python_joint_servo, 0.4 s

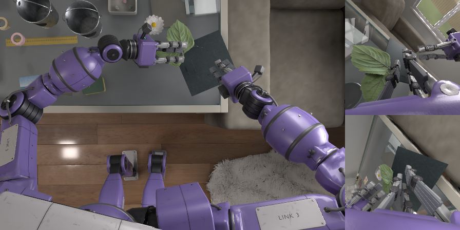R joints 32 109 -40 123 36 -13 -39, 530 -344 107, 61 27 -75, -63 -40 -66, 4. L joints 71 34 -50 89 93 -37 -173, 583 -196 103, 8 -90 -42, -56 -39 73, 14. Torso joints 404. Camera 352 -145 1004, 0 -3 -100, 0 -100 3
right.servo_j([0.552, 1.896, -0.690, 2.151, 0.624, -0.223, -0.672])
right.gripper.move(0.004)
left.servo_j([1.245, 0.599, -0.876, 1.560, 1.620, -0.647, -3.013])
left.gripper.move(0.014)
torso.move(0.404)

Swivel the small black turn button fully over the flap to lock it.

right.servo_j([0.261, 1.880, -0.450, 2.116, -0.099, -0.102, -0.212])
right.gripper.move(0.008)
